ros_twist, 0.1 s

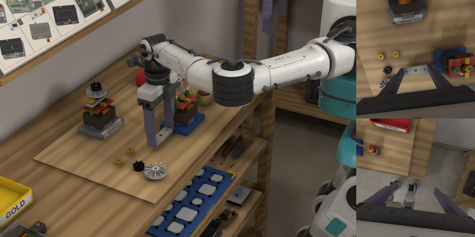R 355 -153 205, 0 0 -100, 0 -100 0, 128. L 485 363 53, -1 0 -100, -4 -100 0, 81. Base. Camera -199 1517 955, 40 -74 -54, -89 -46 -3

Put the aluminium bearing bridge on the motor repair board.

right_twist: {linear: {x: 0.000, y: 0.000, z: 0.000}, angular: {x: 0.00, y: 0.00, z: 0.00}}
right_gripper: {position: 0.128}
left_twist: {linear: {x: 0.000, y: 0.002, z: -0.087}, angular: {x: 0.00, y: 0.00, z: 0.00}}
left_gripper: {position: 0.071}
cmd_vel: {linear: {x: 0.000, y: 0.000}, angular: {z: 0.00}}
